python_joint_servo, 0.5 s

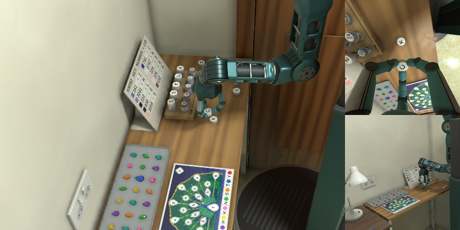R joints -42 -7 113 -38 -93 -112, 328 134 98, 0 1 -100, -84 54 1, 22, tips 0 -19 152, 17 10 152, -17 10 152. Torso joints 778. Base. Camera -205 1067 1258, 40 -55 -74, -86 -51 -9
arm.servo_j([-0.731, -0.121, 1.975, -0.660, -1.619, -1.954])
arm.gripper.move(0.022)
arm.move_thumb(0.000, -0.019, 0.152)
arm.move_index(0.017, 0.010, 0.152)
arm.move_middle(-0.017, 0.010, 0.152)
torso.move(0.778)
base.move(0.000, 0.000, 0.000)

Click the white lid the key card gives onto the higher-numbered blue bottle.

arm.servo_j([-0.488, 0.069, 1.782, -0.589, -1.464, -2.167])
arm.gripper.move(0.007)
arm.move_thumb(0.000, -0.009, 0.148)
arm.move_index(0.004, 0.002, 0.145)
arm.move_middle(-0.005, 0.003, 0.146)
